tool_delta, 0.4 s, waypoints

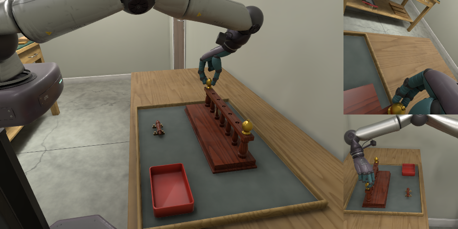R 131 273 748, 1 100 1, -73 0 68, 17, tips 15 31 124, 24 62 125, 6 64 125, -10 42 56, -22 41 51. Base. Camera 1265, -1 48 88, 100 2 0

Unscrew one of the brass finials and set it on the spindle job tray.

R502499499500501488485t501524491i498489496m500488496r500500501l501499501 B500500500
